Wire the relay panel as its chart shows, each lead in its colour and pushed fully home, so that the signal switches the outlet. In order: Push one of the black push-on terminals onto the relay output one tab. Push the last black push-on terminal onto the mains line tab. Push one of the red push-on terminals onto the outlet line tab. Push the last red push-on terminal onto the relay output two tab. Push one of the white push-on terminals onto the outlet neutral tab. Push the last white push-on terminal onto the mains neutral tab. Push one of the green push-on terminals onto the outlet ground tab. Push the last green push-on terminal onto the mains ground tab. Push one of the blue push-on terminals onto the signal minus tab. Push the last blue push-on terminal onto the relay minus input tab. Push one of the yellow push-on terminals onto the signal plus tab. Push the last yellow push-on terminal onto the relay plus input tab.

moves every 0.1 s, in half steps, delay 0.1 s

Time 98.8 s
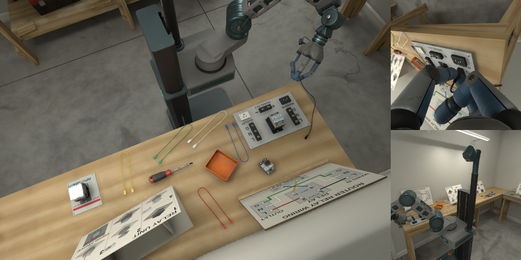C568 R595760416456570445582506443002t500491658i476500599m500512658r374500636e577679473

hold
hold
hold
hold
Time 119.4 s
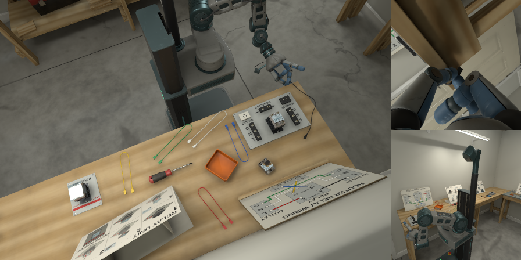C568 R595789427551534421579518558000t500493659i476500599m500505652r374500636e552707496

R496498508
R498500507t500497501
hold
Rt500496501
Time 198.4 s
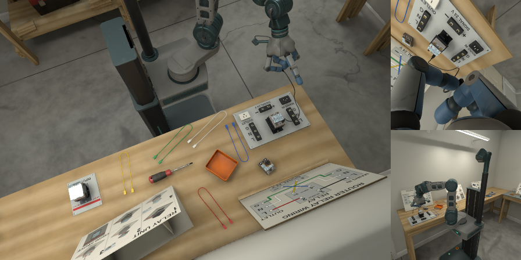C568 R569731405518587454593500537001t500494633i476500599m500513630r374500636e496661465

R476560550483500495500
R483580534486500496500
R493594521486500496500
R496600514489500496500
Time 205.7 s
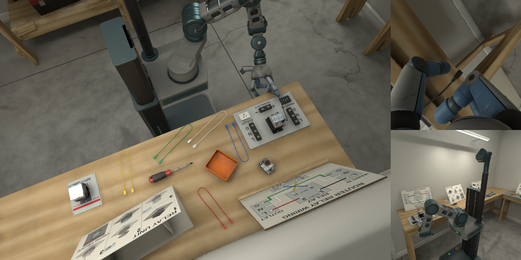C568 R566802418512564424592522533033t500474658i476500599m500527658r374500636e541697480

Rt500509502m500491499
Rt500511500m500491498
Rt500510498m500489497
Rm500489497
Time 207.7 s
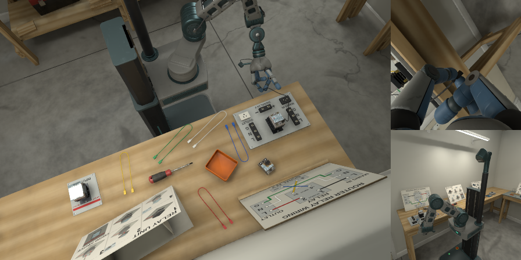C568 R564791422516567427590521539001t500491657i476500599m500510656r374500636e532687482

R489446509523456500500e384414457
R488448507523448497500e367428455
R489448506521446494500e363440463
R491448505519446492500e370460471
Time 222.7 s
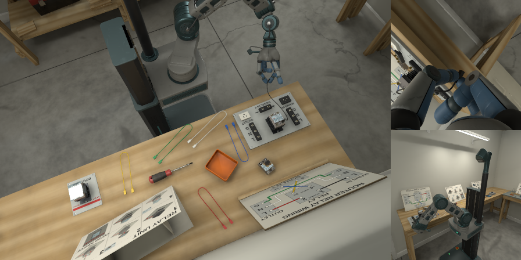C568 R568781427498572430598517514000t500494656i476500599m500514656r374500636e524686483

R494454502510550477500
R496454501509550475500
R494454499507550474500
R490454497505550471500
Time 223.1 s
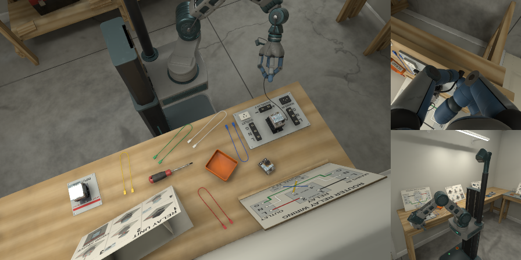C568 R567771428488578439598499479000t500494656i476500599m500514656r374500636e522681481

R490454497504550469500
R490454497504552469500
R490454497504552469500
R491456495503552472500e483492491
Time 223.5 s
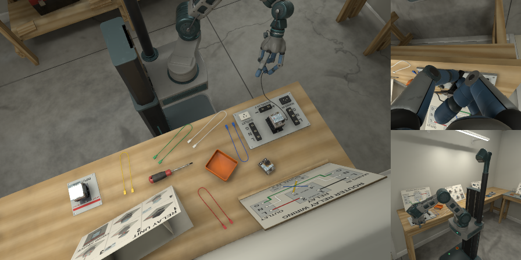C568 R564761428485583447581480445000t500494656i476500599m500514656r374500636e518677478

R490454497503552472500e484494492
R490456497503554472500
R490456497503554475500
R490456497503554478500
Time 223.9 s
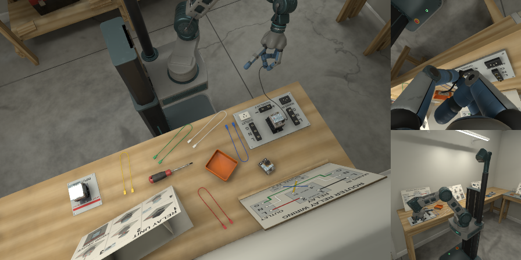C568 R562752428484588455548467419000t500494656i476500599m500514656r374500636e514675476

R492458496502552480500
R493460495502546483500
R500468490503532488500
R509476483503516495500
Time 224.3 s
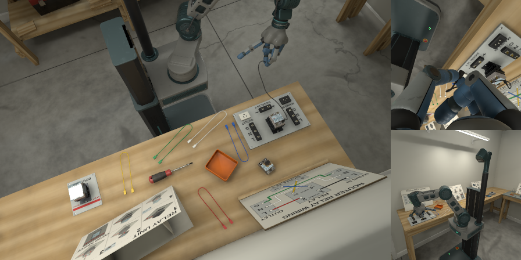C568 R561743427483591463509464407000t500494656i476500599m500514656r374500636e514673474

R526488472508494504500
R544500460513476507500
R560508450519462511500
R569510445521454514500
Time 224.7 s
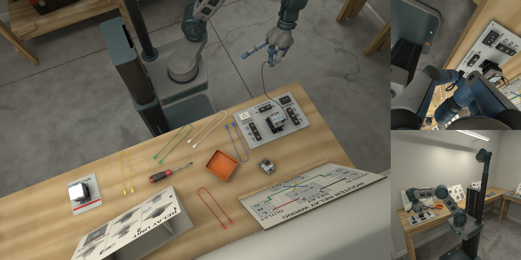C568 R566740422483593468510470405000t500494656i476500599m500514656r374500636e520673469

R576514442523450513500
R578514441524450511500
R570510444525452509500
R566510448522456505500
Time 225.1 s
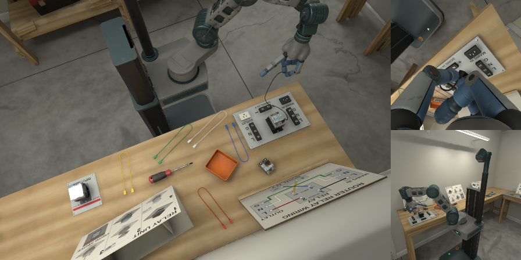C568 R581743411483596478544487411000t500494656i476500599m500514656r374500636e536674455

R549508461515468503500
R533504477511478501500
R518500491506488501500
hold
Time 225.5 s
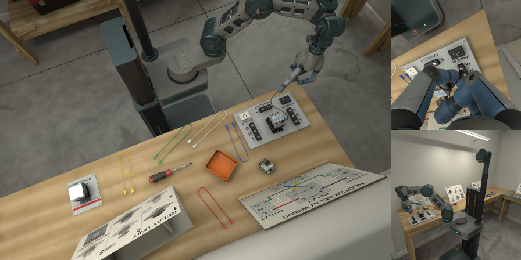C568 R591745403484598485565499424000t500494656i476500599m500514656r374500636e545676442

hold
R500498500
hold
hold
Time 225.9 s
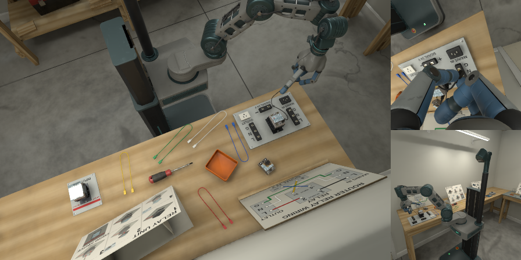C568 R592744402484598486566500425000t500494656i476500599m500514656r374500636e546676441

hold
hold
hold
R497500500
R496500498 B502500500
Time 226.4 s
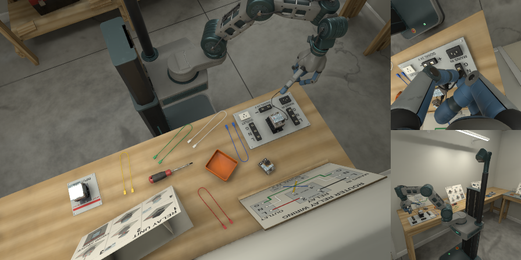C568 R592744402484598486566500425000t500494656i476500599m500514656r374500636e546676441

R496500498 B503500500
R496500498 B503500500
R492500499 B504500500
R489500496 B505500500
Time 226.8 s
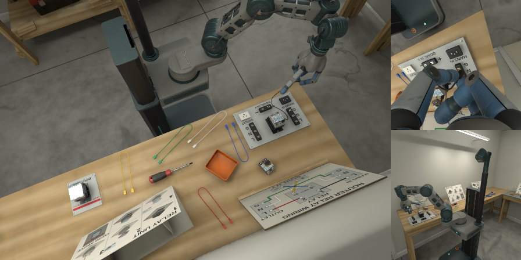C568 R592744402484598486566500425000t500494656i476500599m500514656r374500636e546676442

R490500497 B505500500
R489500496 B505500500
R487500493 B506500500
R485500494 B507500500
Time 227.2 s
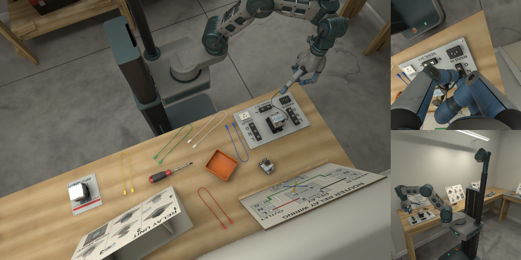C568 R592744402484598486566500425000t500494656i476500599m500514656r374500636e546676444

R485500494 B508500500
R485500494e492504506 B509500500
R482500494 B509500500
R482500494 B509500500
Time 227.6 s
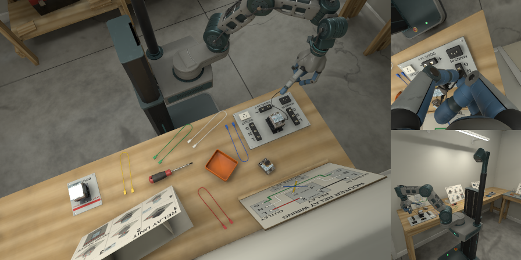C568 R592744402484598486566500425000t500494656i476500599m500514656r374500636e547675446

R478498492 B510500500
R478500492 B511500500
R479502493 B511500500
R477500490 B512500500
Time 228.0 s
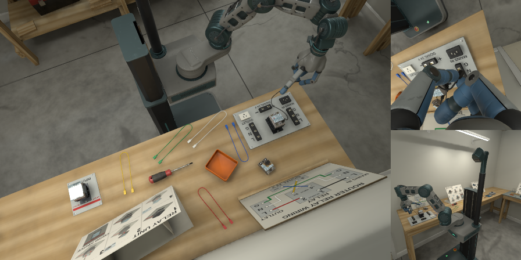C568 R592744402484598486566500425000t500494656i476500599m500514656r374500636e548675449

R476498489 B512500500
R477500490 B513500499
R473500491 B513500500
R471500490 B514500500
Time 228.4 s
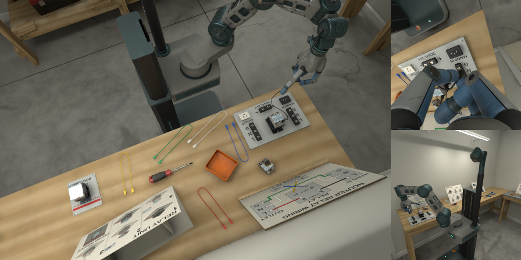C568 R592744402484598486566500425000t500494656i476500599m500514656r374500636e550674451

R471500490 B514500500
R473500488 B514500500
R470500488 B515500500
R470500488 B515500500
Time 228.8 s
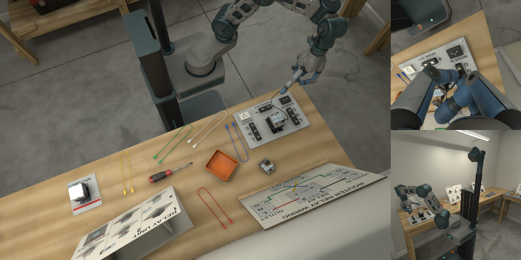C568 R592744402484598486566500425000t500494656i476500599m500514656r374500636e551673454

R470500488 B515500500
R469498486 B516500500
R467500488e482500504 B516500500
R468500489 B516500500
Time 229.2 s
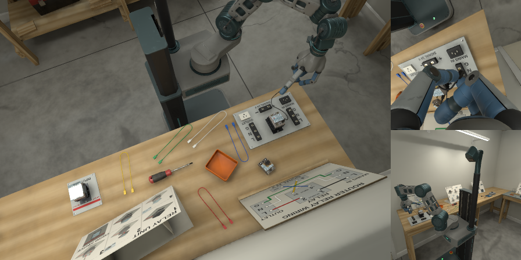C568 R592744402484598486566500425000t500494656i476500599m500514656r374500636e553671457

R467500488 B517500500
R469500486 B517500499
R469500486 B517500499
R464500487 B517500500
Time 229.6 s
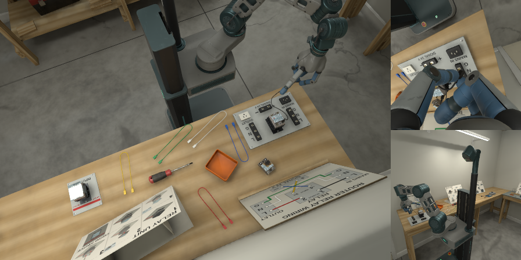C568 R592744402484598486566500425000t500494656i476500599m500514657r374500636e556671461

R464500487 B517500500
R467500488 B517500500
R466500486 B517500500
R466500486 B517500500
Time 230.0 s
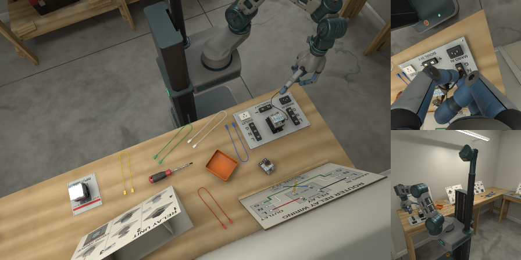C568 R592744402484598486566500425000t500494656i476500599m500514657r374500636e559669464

R466498486 B517500500
R466500486 B518500500
R466500486 B518500500
R467500488 B517500500
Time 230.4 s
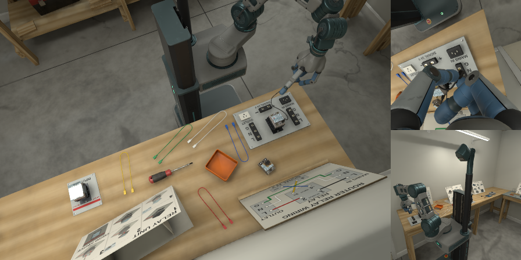C568 R592744402484598486566500425000t500494656i476500599m500514657r374500636e562668467

R466500486 B517500500
R466500486 B517500500
R467500488 B516500500
R467498488 B516500500
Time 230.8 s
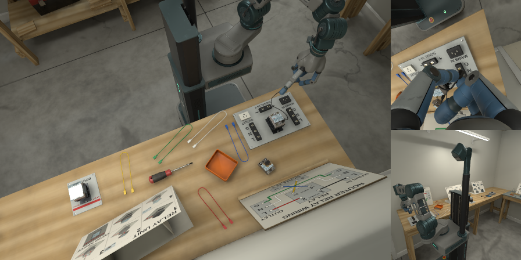C568 R592744402484598486566500425000t500494656i476500599m500514657r374500636e567667469

R467500488 B516500500
R470500488 B516500500
R470500488 B516500500
R468500489 B516500500
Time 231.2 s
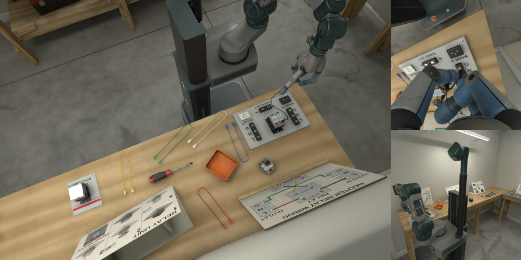C568 R592744402484598486566500425000t500494656i476500599m500514657r374500636e571666472

R470500488 B515500500
R470500488 B515500499
R470500488 B514500499
R474500490 B514500500
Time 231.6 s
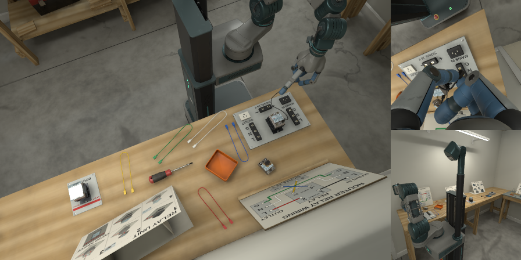C568 R591744402484598486566500425000t500494656i476500599m500514657r374500636e575665474

R474498490 B514500500
R474500490 B513500500
R474500490 B512500500
R474500490 B512500500
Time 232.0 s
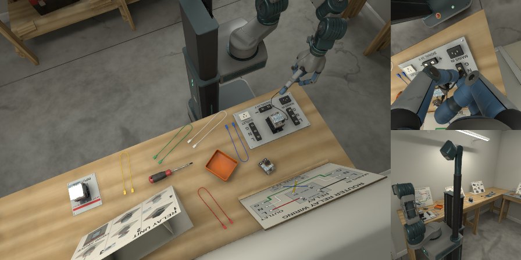C568 R591744402484598486566500425000t500494656i476500599m500514657r374500636e580665476

R478500492 B512500500
R480500491 B511500500
R480498491e492504496 B511500500
R479498493 B510500500
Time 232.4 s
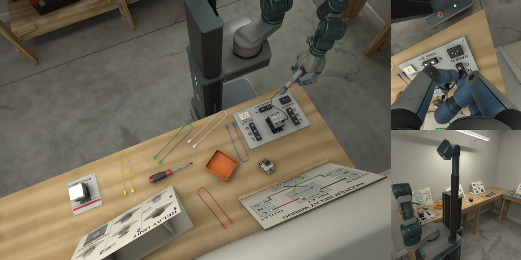C568 R591744401484598486566500425000t500494656i476500599m500514657r374500636e584665477

R481500495 B509500500
R484500492 B509500500
R484500492 B509500500
R486500496 B508500500
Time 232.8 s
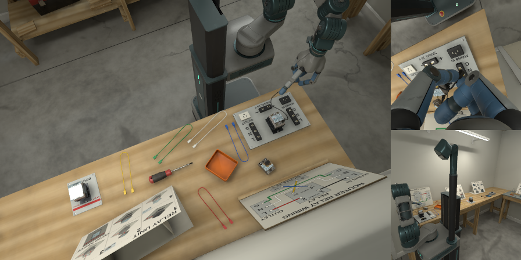C568 R591744401484598486566500425000t500494656i476500599m500514657r374500636e586665478

R486500496 B507500500
R488500494 B506500500
R488500494 B505500500
R489500496 B505500500
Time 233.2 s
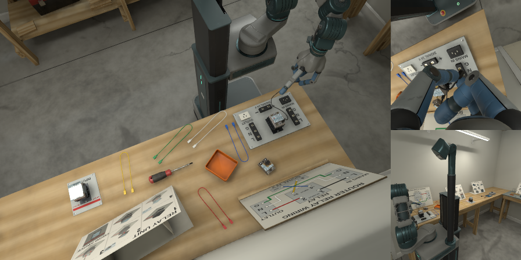C568 R592744402484598486566500425000t500494656i476500599m500514657r374500636e589665479

R490500497 B504500500
R493500498 B504500500
R493500498 B503500500
R496500498 B502500500
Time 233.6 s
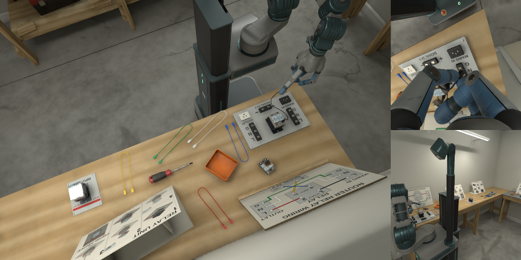C568 R591744402484598486566500425000t500494656i476500599m500514657r374500636e590665479

B502500500
R499500498
hold
hold
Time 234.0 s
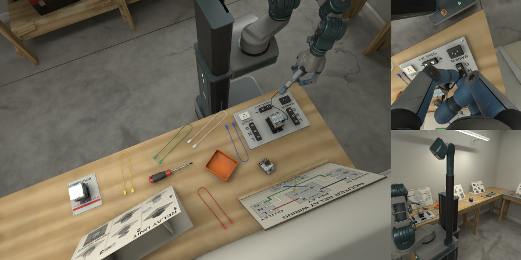C568 R592744402484598486566500425000t500494656i476500599m500514657r374500636e591665479

hold
hold
R504504489497504505500
R507508477494508512500
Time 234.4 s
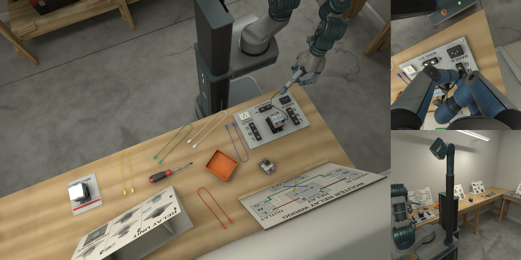C568 R591744401484598486566500424000t500494656i476500599m500514657r374500636e591665479

R515516458491512520500
R521522443486516527500
R525526432479520532500
R524528427475522536500
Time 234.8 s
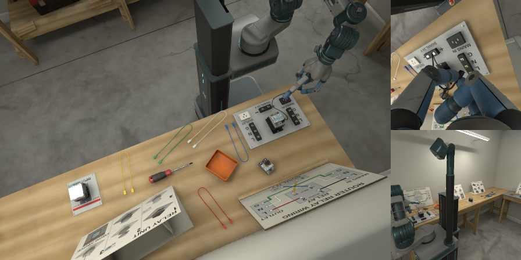C568 R594748391467592480558503418000t500494656i476500598m500514657r374500636e598669470

R521530430473518537500
R515534435472514535500
R502542445469506535500
R490548455468498533500
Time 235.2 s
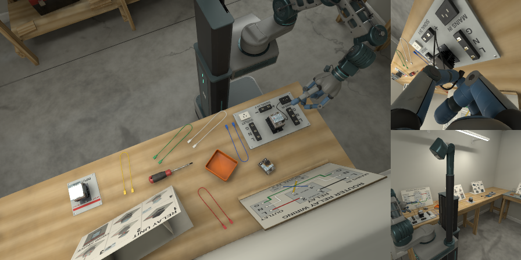C568 R597754377443576470546500411000t500494656i476500598m500514657r374500636e615679455

R485548466471494528500
R487548477478494520500
R490544487486496511500
R493538495492496506500e506532498
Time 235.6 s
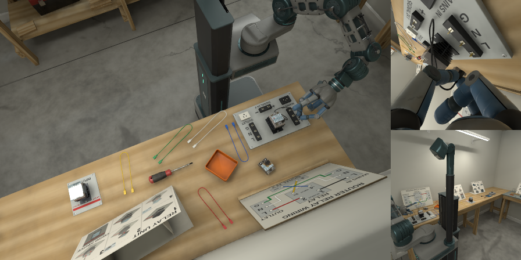C568 R594764370432559456550493413000t500495656i476500598m500514657r374500636e622690450

R499526498
R500516500
R500508500
hold
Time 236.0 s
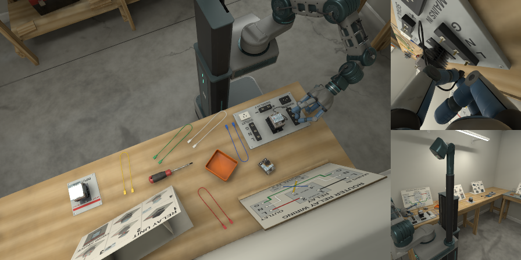C568 R594769369431556454551492414000t500495656i476500598m500514657r374500636e623694449

hold
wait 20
R501502502
R501504502502500499500
R502506503500500497500
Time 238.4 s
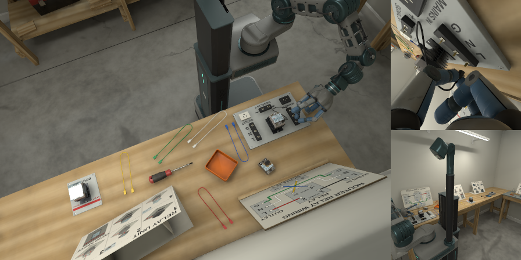C568 R594769370432556454551492414000t500495656i476500598m500514657r374500636e623695449

R500506503500500497500
R500506503
R500506500
R500506500
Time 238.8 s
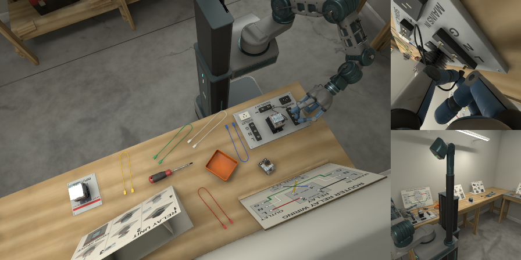C568 R594770370432558454551491414000t500495656i476500598m500514657r374500636e623694449

R500506500
R500508500
R500510500
hold
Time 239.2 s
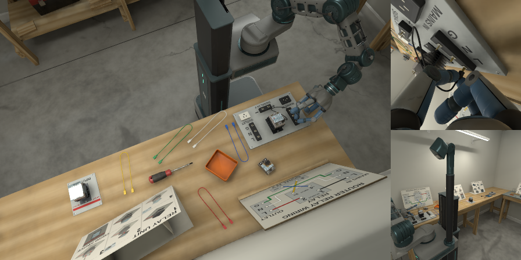C568 R594771370432557454551491414000t500495655i476500598m500514657r374500636e623695449

R501510502
hold
hold
hold
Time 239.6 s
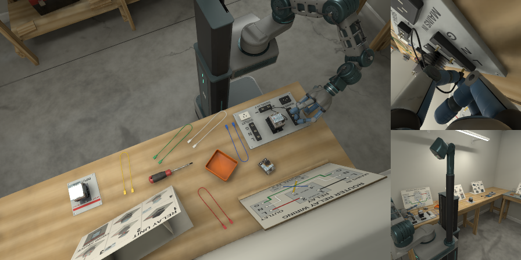C568 R594772370432557454551491414000t500496655i476500598m500515657r374500636e623695449

R500502503496500498500
R499498506490502497500
hold
R500500503497500500500
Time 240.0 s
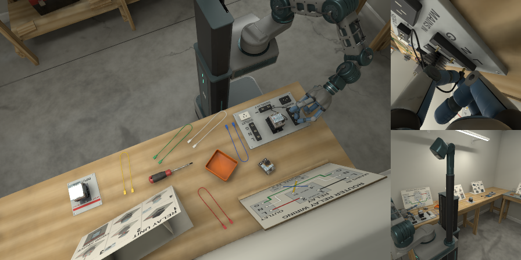C568 R594771371433556452550486414000t500496655i476500598m500515657r374500636e623695450

R500502500
R500504500
R500506500
R500506500
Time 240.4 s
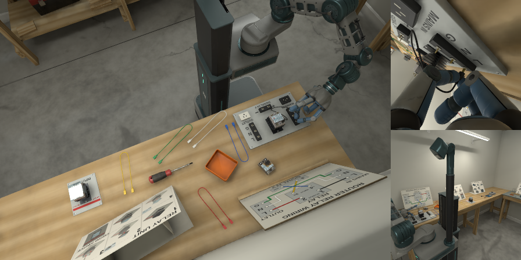C568 R594772371433556451550486415000t500496655i476500598m500515657r374500636e623695450

hold
hold
R500502497
R498502497
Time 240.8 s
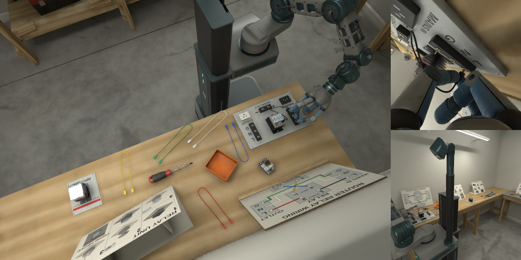C568 R594772371433556451550486415000t500496655i476500598m500515657r374500636e623696450

R498504497
R498504497
hold
R503504500
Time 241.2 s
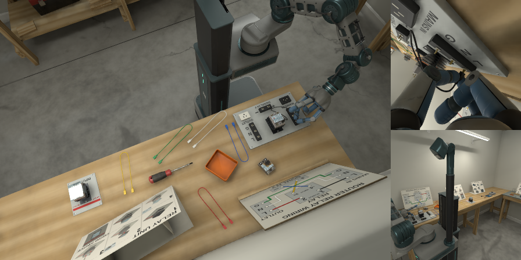C568 R593772370433556451550486415000t500496655i476500598m500515657r374500636e623696450

R503506500
R503508500
hold
hold
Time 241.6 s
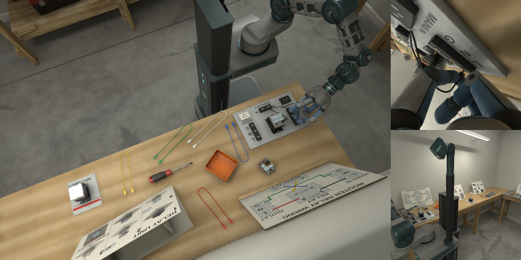C568 R593772371432555451550486415000t500496655i476500598m500515657r374500636e623696450

R504506502
R507504502
hold
hold
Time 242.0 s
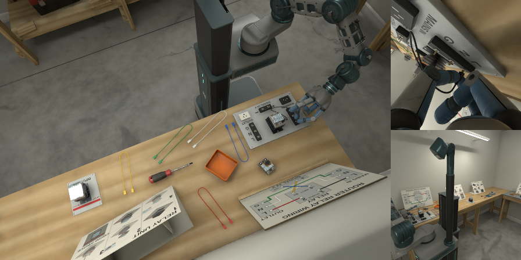C568 R594772371433556451550486415000t500496655i476500598m500515657r374500636e623696450

R500508500
R500510500
R500514500
R502516499
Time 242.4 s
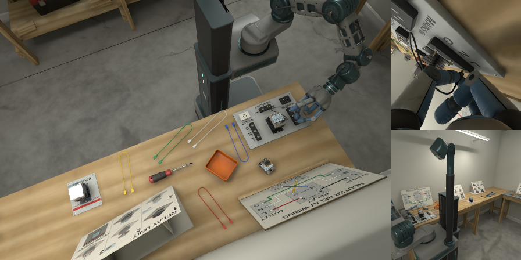C568 R594773371433555451550485415000t500496655i476500598m500515657r374500636e623696450

R500518497502500499500
R499516498
R499514498t500491504
Rt500486507
